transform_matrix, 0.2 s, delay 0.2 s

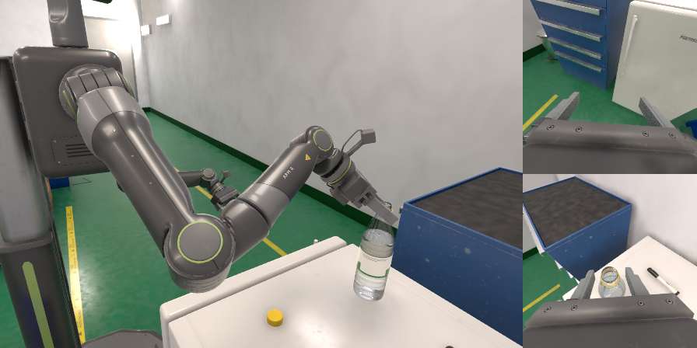R 568 -524 1061, 68 -40 -62, -51 -86 0, 56. L 543 83 770, 40 -74 -54, -88 -47 -1, 110. Camera 54 -886 1342, 48 81 -35, 87 -50 4
right matrix: 0.531 -0.511 0.676 0.568 -0.315 -0.859 -0.403 -0.524 0.786 0.001 -0.618 1.061; gripper: 0.056
left matrix: 0.247 -0.883 0.398 0.543 -0.476 -0.469 -0.744 0.083 0.844 -0.005 -0.536 0.770; gripper: 0.110

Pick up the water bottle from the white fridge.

right matrix: 0.533 -0.509 0.677 0.567 -0.313 -0.861 -0.401 -0.525 0.786 0.001 -0.618 1.061; gripper: 0.048
left matrix: 0.247 -0.883 0.398 0.543 -0.476 -0.468 -0.744 0.083 0.844 -0.005 -0.536 0.770
